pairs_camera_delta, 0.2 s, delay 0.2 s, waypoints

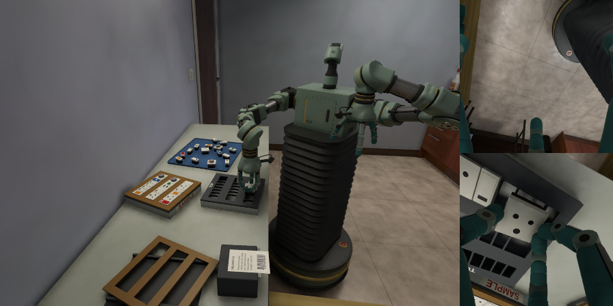R 78 141 1019, 2 89 45, -25 44 -86, 28, tips 0 -47 147, 6 8 145, -6 7 145. L 452 -36 913, 1 90 43, -70 -30 65, 142, tips 0 82 147, 71 -41 147, -71 -41 147. Base. Camera 658, -1 -90 -43

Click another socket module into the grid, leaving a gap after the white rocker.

R: position x=-2 y=+3 z=+0 rotation rx=-0.4 ry=+1.4 rz=+0.6 grip=-14 thumb thumb_x=+0 thumb_y=+21 thumb_z=-4 index index_x=-11 index_y=-11 index_z=-9 middle middle_x=+11 middle_y=-11 middle_z=-9 | L: position x=+0 y=+0 z=+0 rotation rx=-0.1 ry=+0.0 rz=+0.0 | base forward=+0 left=+0 turn_left=+0.0
